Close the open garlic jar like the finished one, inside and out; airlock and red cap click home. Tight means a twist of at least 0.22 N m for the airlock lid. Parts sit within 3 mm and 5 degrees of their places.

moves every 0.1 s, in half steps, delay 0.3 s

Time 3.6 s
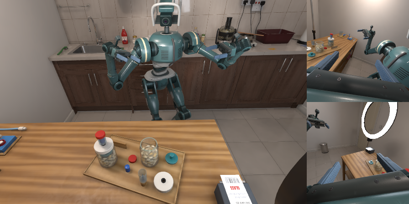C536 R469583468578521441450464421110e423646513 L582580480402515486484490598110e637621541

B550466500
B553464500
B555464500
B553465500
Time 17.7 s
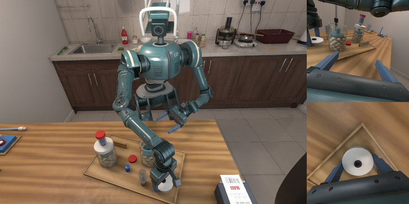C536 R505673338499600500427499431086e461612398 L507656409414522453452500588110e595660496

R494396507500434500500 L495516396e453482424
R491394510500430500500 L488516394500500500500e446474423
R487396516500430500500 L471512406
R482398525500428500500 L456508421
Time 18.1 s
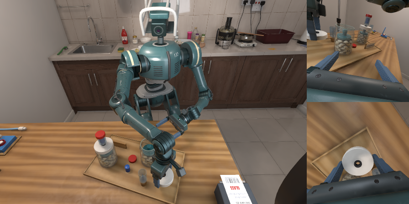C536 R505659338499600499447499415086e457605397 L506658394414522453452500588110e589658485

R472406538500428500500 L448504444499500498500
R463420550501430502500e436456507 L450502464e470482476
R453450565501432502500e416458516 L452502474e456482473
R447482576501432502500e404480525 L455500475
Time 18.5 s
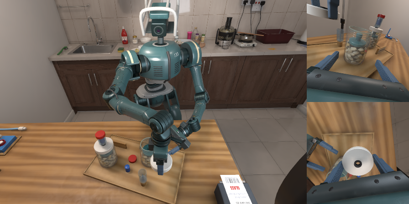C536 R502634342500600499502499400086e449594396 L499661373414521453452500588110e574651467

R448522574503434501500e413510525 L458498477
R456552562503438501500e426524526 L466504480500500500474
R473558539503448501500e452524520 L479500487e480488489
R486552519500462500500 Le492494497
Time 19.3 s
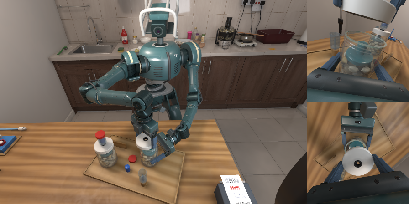C536 R487636363499600499575500434086e424593403 L486661365414522453453501588090e562645460

hold
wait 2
R509504511
R516508522
R515516520
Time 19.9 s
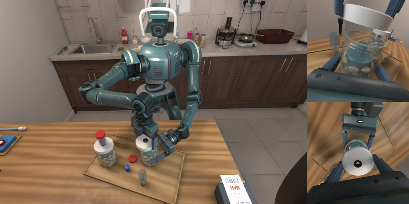C536 R487637364499600499576500435086e424594404 L486661365414522453452501588089e562645460

R508520510
R503522503
R501518502
R500518500
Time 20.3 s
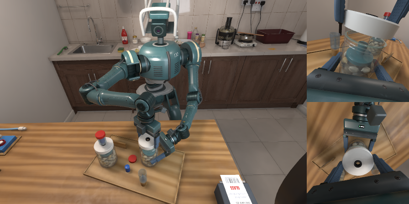C536 R489639367499600499576500435086e425594403 L486661365414522453452501588089e562645460

R500516500
R500510500
hold
hold
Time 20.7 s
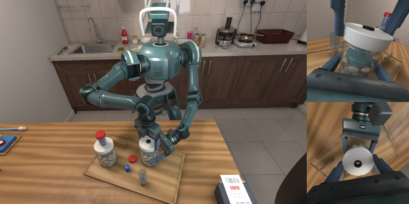C536 R490644367499600499576500435086e424596404 L486661365414522453452501588090e562645460

R499504498500516500500
R499504498500544500500
R499504498500570500500
R499504498499586498500
R500504500499596498500
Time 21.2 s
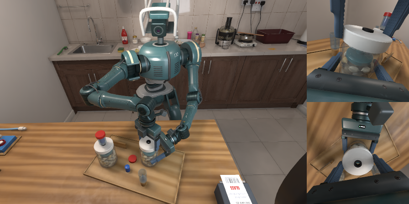C536 R490644367499600499574500432086e425596403 L486661365414521453452501588089e562645460

R500504500499600498500
R500504500499600498500
R500504500499600498500
R500504500500600500500
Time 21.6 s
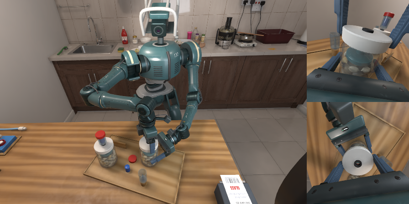C536 R490644367499600500516500401086e425597403 L486661365414521453452501588089e562645460

R500504500500600500500
R498504501498600501500
R498502501498600501500
R498504501500600500500
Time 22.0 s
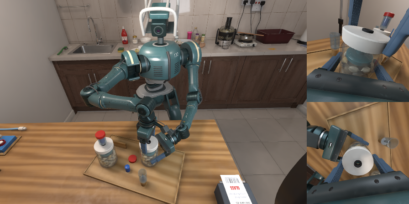C536 R490644367499600500448499414086e425598403 L486661365414522453452501588089e562645460

R500504500500598500500
R500502500498598501500
R500502500497598499500
R500502500499600498500
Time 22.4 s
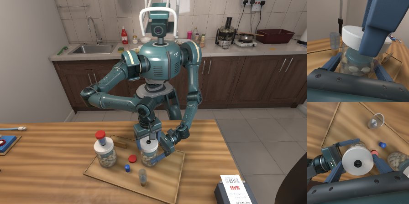C536 R490644367499600500405499469086e425599403 L486661365414522453453501588089e562645460

R500504500500598500500
R500502500499598498500
R500502500499598498500
R500502500499598498500
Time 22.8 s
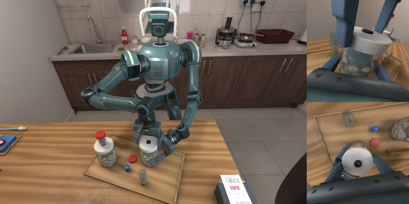C536 R490644367499600499408499539086e425600403 L486661365414522453452501588089e562645460

R500502500499598498500
R500502500497598499500
R500502500497590499500
R502504499497576499500
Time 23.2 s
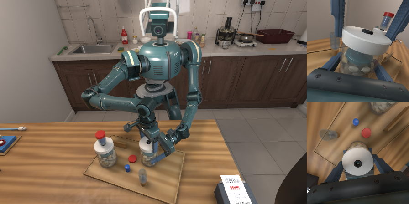C536 R490644367499600500455500589086e425601404 L486661365414522453452501588089e562645460

R501504497497550499500
hold
R499502498497504499500
hold
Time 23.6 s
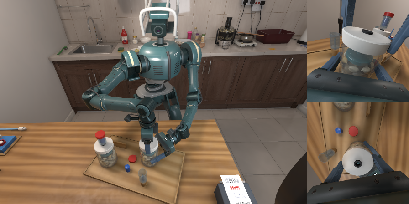C536 R490645367499600500513500599086e426602404 L486661365414521453452501588089e562645460

R499502498497500499513
hold
R502502499496498500500
R502500499496476500500
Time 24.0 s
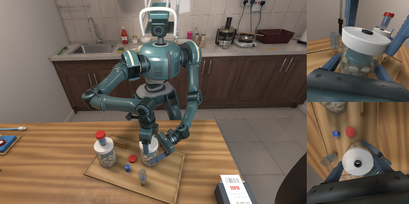C536 R490645367499600500518500598086e426602404 L486661365414522453453501588089e562645460

R500500500498450501500
R500498500501426502500
R500498500501412502500
R500498500500404500500
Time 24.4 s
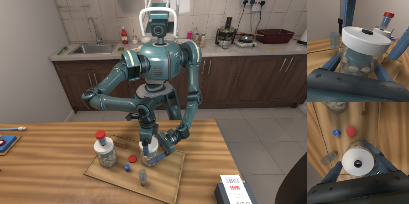C536 R490645367500600498507502600099e425602404 L486661365414522453452501588089e562645460

R500500500500402500500
R501500502500402500500
R501500502500402500500
R500500500501402502500
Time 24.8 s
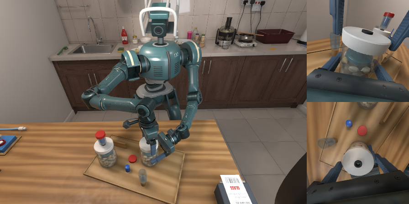C536 R490645367500600498446501584099e425602404 L486661365414522453452501588089e562645460

R500500500501402502500
R500500500500402500500
R498500501500404500500
R500500500500402500500
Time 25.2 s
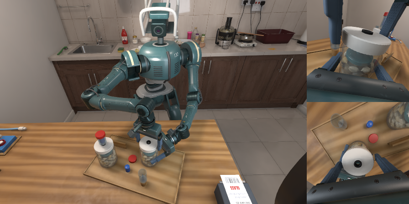C536 R490645367500600499404500529099e425601404 L486661365414522453452501588089e562645460

R500500500501404502500
R500500500500402500500
R500500500500402500500
R500500500500404500500
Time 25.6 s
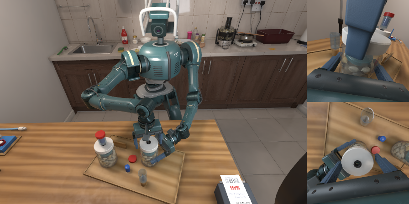C536 R490645367500600500408500460099e425601404 L486661365414522453452501588089e562645460

R500500500501402502500
R500500500501402502500
R500500500500402500500
R500500500500404500500
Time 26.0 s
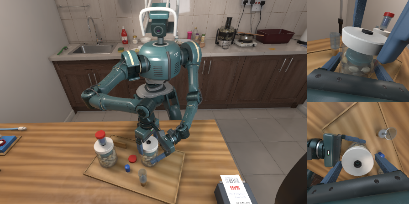C536 R490645367499600500455500411099e425601403 L486661365414522453452501588089e562645460

R499498503500402500500
R501498502500402500500
R500500500500402500500
R499500498501402502500
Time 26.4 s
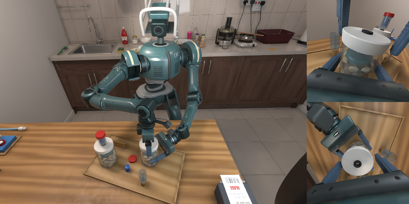C536 R490645367499600500515500401099e425600403 L486661365414522453452501588089e562645460

R500500500501404502500
R500500500500404500500
R500500500500402500500
R500500500500402500500
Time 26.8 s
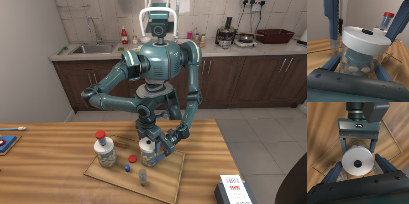C536 R490645367498600500581501441099e425600403 L486661365414522453452501588089e562645460

R500500500501402502500
R500500500501402502500
R500500500500404500500
R500500500500414500500
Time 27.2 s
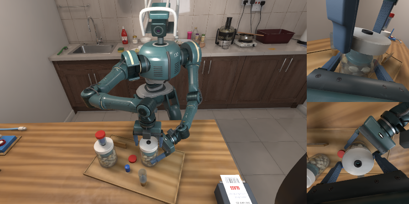C536 R490645367499600499600502508099e425599404 L486661365414522453452501588089e562645460

R498498501500426500483
R500498500500454500500
hold
hold
